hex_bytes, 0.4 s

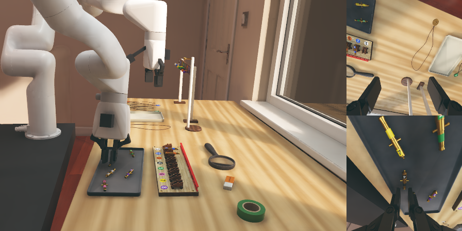R -166 351 792, -3 97 -26, 99 0 -13, 15. L -64 181 1099, 0 100 0, -42 0 91, 89. Camera 392, 1 27 96, 100 -5 0

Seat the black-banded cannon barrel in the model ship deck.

81880385D800800800D4B800800800800800800000
